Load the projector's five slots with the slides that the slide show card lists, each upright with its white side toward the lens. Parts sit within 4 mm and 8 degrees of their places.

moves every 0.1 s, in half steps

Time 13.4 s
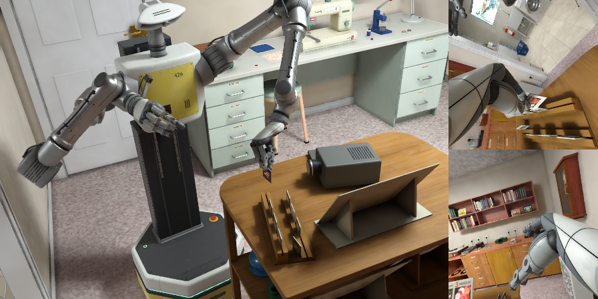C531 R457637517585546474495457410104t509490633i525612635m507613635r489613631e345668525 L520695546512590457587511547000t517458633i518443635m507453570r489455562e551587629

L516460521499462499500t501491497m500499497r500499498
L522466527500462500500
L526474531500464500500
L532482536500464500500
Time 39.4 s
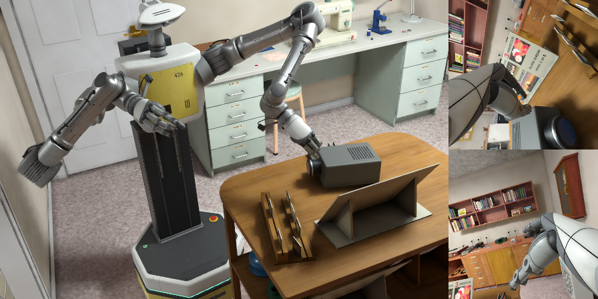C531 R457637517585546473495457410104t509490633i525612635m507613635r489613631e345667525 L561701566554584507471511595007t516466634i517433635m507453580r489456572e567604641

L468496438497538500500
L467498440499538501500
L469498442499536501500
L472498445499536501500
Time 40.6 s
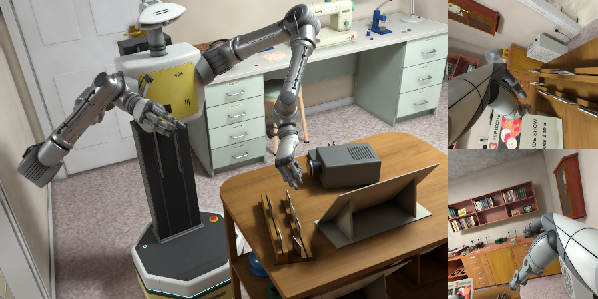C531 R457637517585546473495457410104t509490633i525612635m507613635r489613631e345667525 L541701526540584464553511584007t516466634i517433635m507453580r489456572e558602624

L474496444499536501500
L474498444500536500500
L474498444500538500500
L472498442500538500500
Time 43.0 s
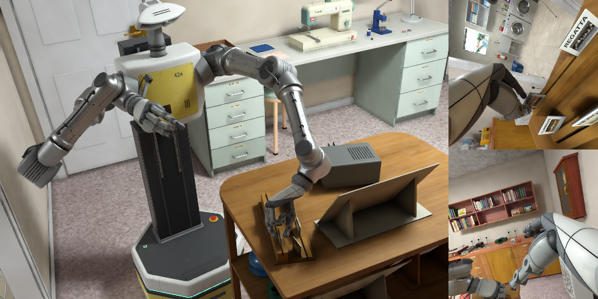C531 R457637517585546474495457410104t509490633i525612635m507613635r489613631e345667525 L524718489496584446599511508007t516466634i517433635m507453580r489456572e533631585

hold
hold
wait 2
L501498504
L503498506
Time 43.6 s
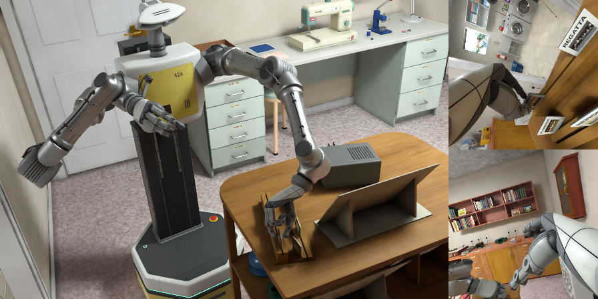C531 R457637517585546474495457410104t509490633i525612635m507613635r489613631e345667525 L524718489496584446599511508007t516466634i517433635m507453580r489456572e533631586

hold
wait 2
Lt500497500i500503500
Lt501496500i501504500
Lt501496500i501504500
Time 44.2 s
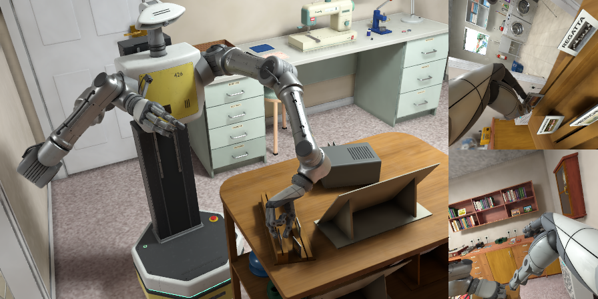C531 R457637517585546474495457410104t509490633i525612635m507613635r489613631e345667525 L524718489496584446599511508003t516463634i517435635m507453580r489456572e533631586

Lt501496500i501504500
Lt501496500i500504500
Li500504500
Lt500496500i500504500
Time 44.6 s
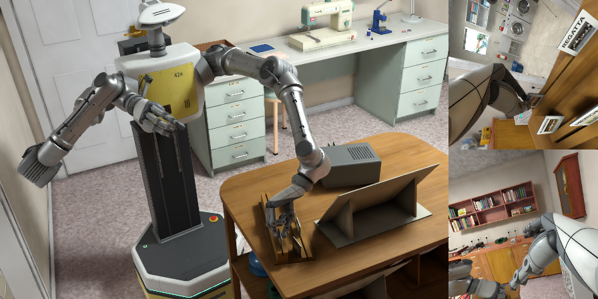C531 R457637517585546474495457410104t509490633i525612635m507613635r489613631e345667525 L524718489496584446599511508000t517459634i518440636m507453580r489456572e533631586

Li500505500
Lt500499499i500502499
Lt500495498i501506497m500500499r500500498
L500498503t501490496i502510495m500500496r500500497
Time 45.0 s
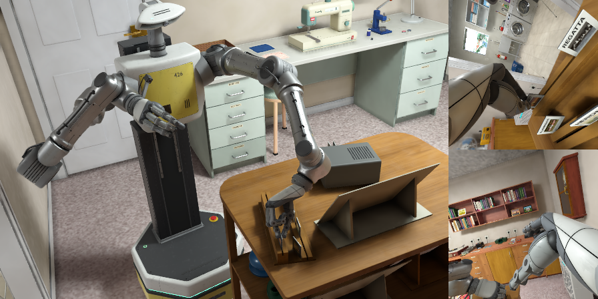C531 R457637517585546474495457410104t509490633i525612635m507613635r489613631e345667525 L524718489496584446599511508000t517459634i518443636m507453580r489456571e533631586

Lt501488496r500500497
L500488503t501488496i502510496m500500497r500500497
L499470504t501490497m500500497r500500497
L499452504500492500500t501490497m500500497r500500497
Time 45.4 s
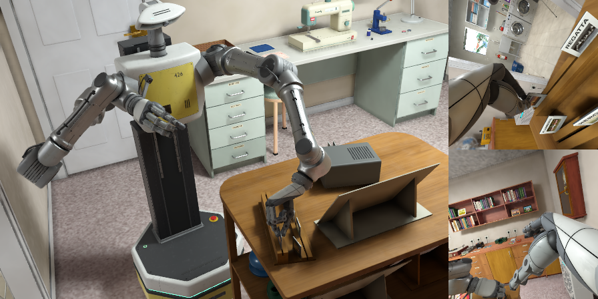C531 R457637517585546474495457410104t509490633i525612635m507613635r489613631e345667525 L524716489496584445599510508000t517457634i518442635m507453575r489456567e533629586

L499438504500478500500t501490497m500500497r500499497
L499426504500468500500t501490497m500500497r500499497
L497424509500464500500
L500428514500464500500t501491497m500500497r500499497
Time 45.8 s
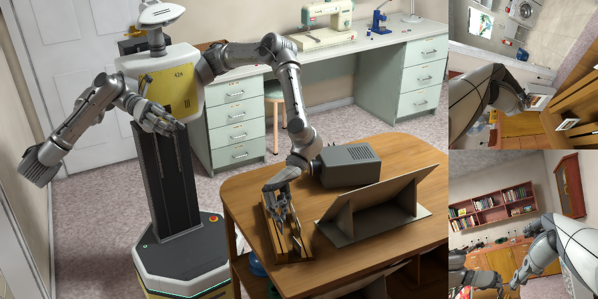C531 R457637517585546474495457410104t509490633i525612635m507613635r489613631e345667525 L524701490508584446595510529000t517456634i518442635m507453571r489455563e533611591

L506438523500464500500
L510450532500462500500
L516462544500462500500t501490497m500499498r500499499
L522474555500464500500
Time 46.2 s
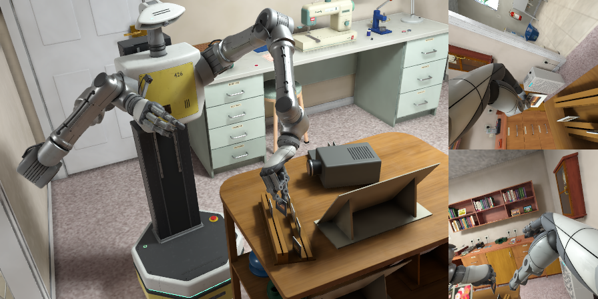C531 R457637517585546474495457410104t509490633i525612635m507613635r489613631e345667525 L527690496523584450583511555000t517456634i518442635m507452569r489454561e533595600

L526486565500464500500
L529492573501462501500
L529496576501462501500
L529498576501464499500
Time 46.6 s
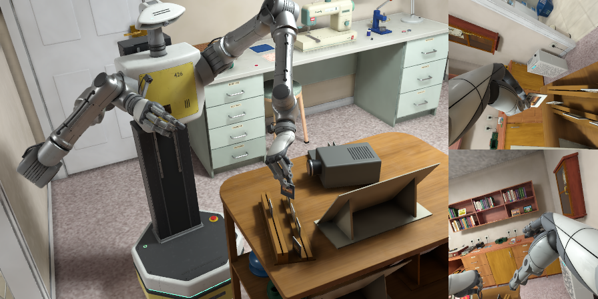C531 R457637517585546474495457410104t509490633i525612635m507613635r489613631e345667526 L534688512535584459563511577000t517456634i518442635m507451568r489453561e540587612

L531498574501464499500
L529498573500462500500e549510553
L531498572500462500500e553522554
L532498573501462499500
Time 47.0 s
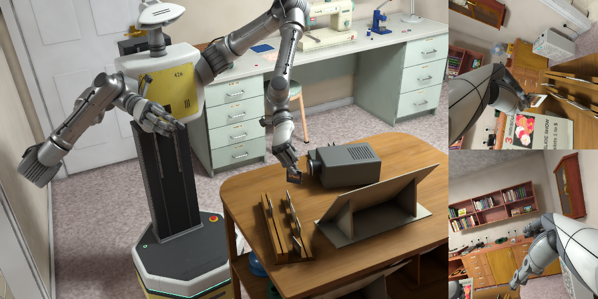C531 R457637517585546474495457410104t509490633i525612635m507613635r489613631e345668525 L541688528546584470539511591000t517456634i518442635m507451568r489453561e551589626

L531500574501462499500
L529498573500462500500
L531498572500462500500
L531498572501462499500
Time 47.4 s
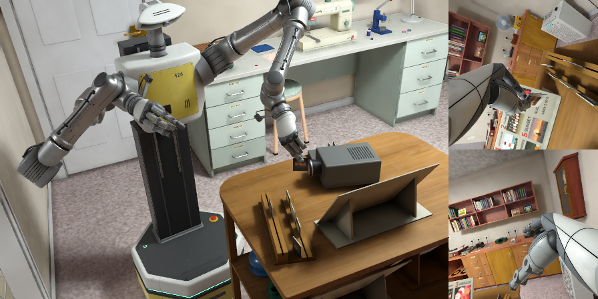C531 R457637517585546474495457410104t509490633i525612635m507613635r489613631e345667525 L548688545552584484511511599000t517456634i518442635m507451568r489453561e556590636

L532498570501462499500
L532498570501462499500e519512527
L532498570503462500500e519514527
L534500569503462500500e512508520
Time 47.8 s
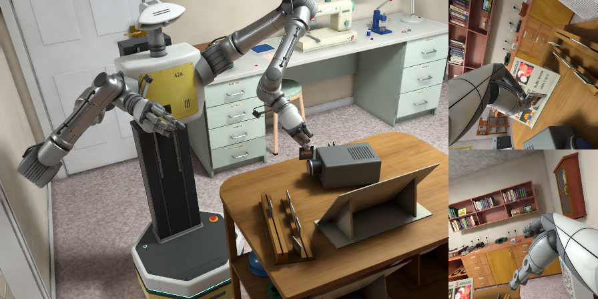C531 R457637517585546474495457410104t509490633i525612635m507613635r489613631e345668525 L555687561554584500483511598000t517456634i518442635m507451568r489453561e560591643

L532500567501460499500
L531498566501460499500
L532498567501462499500
L532498567501462499500
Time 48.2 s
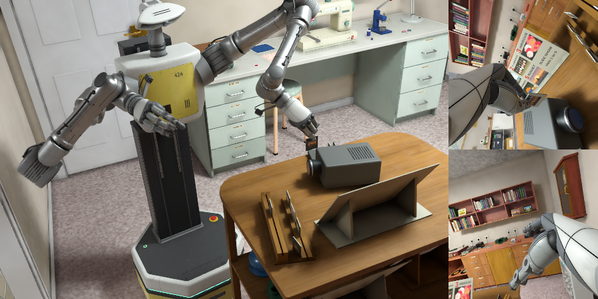C531 R457637517585546474495457410104t509490633i525612635m507613635r489613631e345667525 L562687577552584516456511589000t517456634i518442635m507451568r489453561e562592649

L534498569500462500500e516522527
L532500567500462500500e520526531
L534500569501462499500
L534500569501460499500
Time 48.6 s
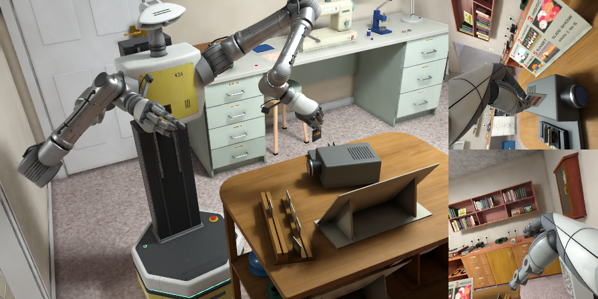C531 R457637518585546474495457410104t509490633i525612635m507613635r489613631e345668525 L569687593545584530432511573000t517456634i518442635m507451568r489453561e566596657

L532498567501460499500
L534498566501462499500
L534500566501462499500e513522535
L532506565500462500500e515528534
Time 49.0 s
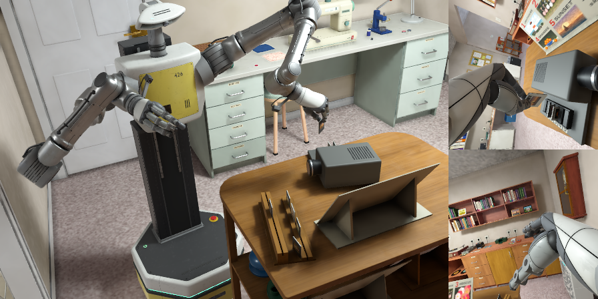C531 R457637517585546474495457410104t509490633i525612635m507613635r489613631e345668525 L576687608535584542414511550000t517456634i518442635m507451568r489453561e568599666

L529514556500462500500
L525526546501462499500
L519536535501462499500
L513546524501462499500
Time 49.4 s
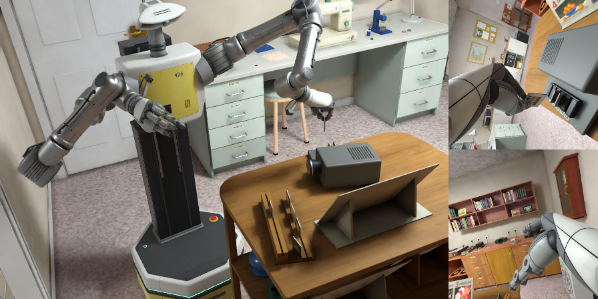C531 R457637518585546473495457410104t509490633i525612635m507613635r489613631e345668525 L581693619521584550403511523000t517456634i518442635m507451568r489453561e571604667

L509558514500462500500
L504562507500466500500
L501560501500472500500
L500552500500482500500
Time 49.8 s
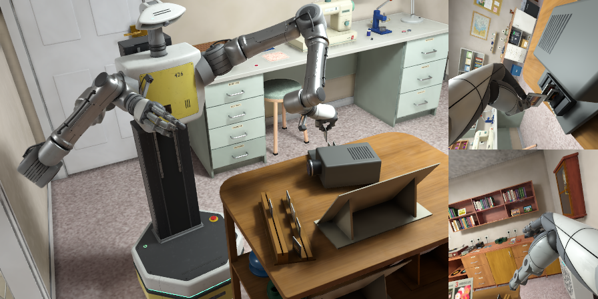C531 R457637517584546473495457410104t509490633i525612635m507613635r489613631e345667525 L583707621507584554401511497000t517456634i518442635m507451568r489453561e573611656

L499542501500492500500
L497528503
L497512503
L499500501
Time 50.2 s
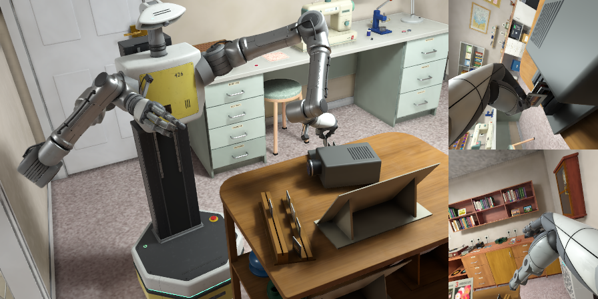C531 R457637518585546474495457410104t509490633i525612635m507613635r489613631e345667525 L582714621505583555401511493000t517456634i518442635m507451568r489453561e573615652

hold
hold
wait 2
L497498500
hold
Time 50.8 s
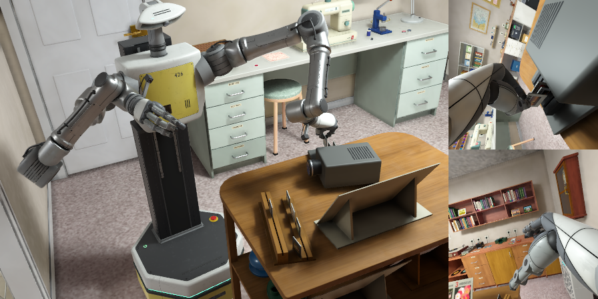C531 R457637518585546473495457410104t509490633i525612635m507613635r489613631e345667525 L582714621505584555401511493000t517456634i518442635m507451568r489453561e573615652

L497498500
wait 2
L499500501
L499502499500498503500
L499506496500498506500
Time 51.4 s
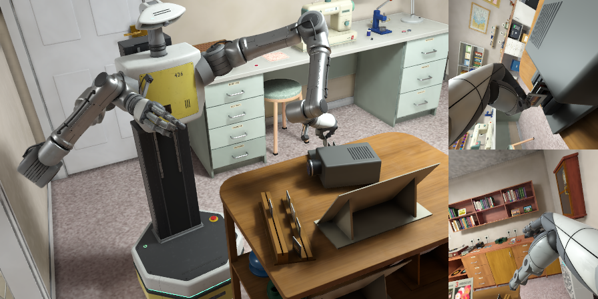C531 R457637518585546474495457410104t509490633i525612635m507613635r489613631e345667525 L582714620504584555401510493000t517456634i518442635m507451568r489453561e573615652

L499508496499498504500
L499508499
L499508501
L499510501500500500500
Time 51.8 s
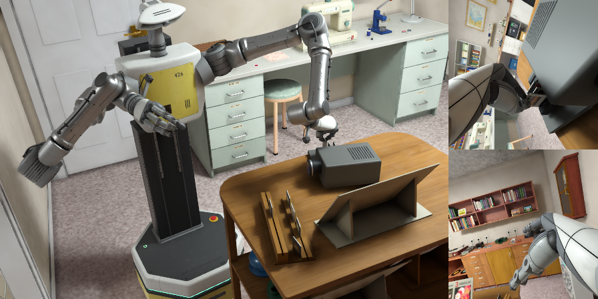C531 R457637517585546474495457410104t509490633i525612635m507613635r489613631e345667525 L582716619502584555401508492000t517456634i518442635m507451568r489453561e574616651

L499510501
L499508501
L499508501
L499510501
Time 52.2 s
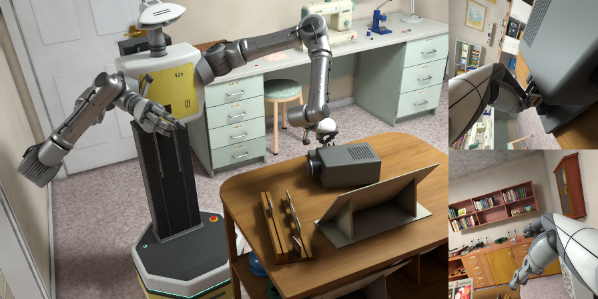C531 R457637518585546474495457410104t509490633i525612635m507613635r489613631e345667525 L582719619502584555401508492000t517456634i518442635m507451568r489453561e574618650

L499510501
L499510501
L499508501
L499508501
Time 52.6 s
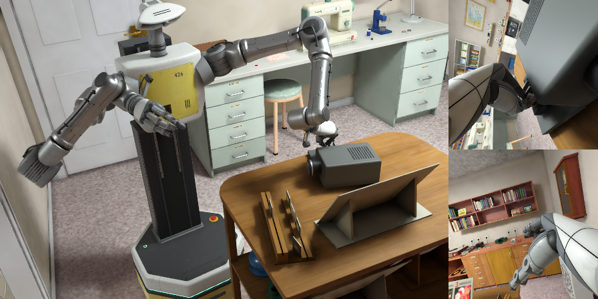C531 R457637517585546474495457410104t509490633i525612635m507613635r489613631e345667525 L582721619502584555401508492000t517456634i518442635m507451568r489453561e574619649

L499508501e498504487
L499506501e498502487
hold
hold
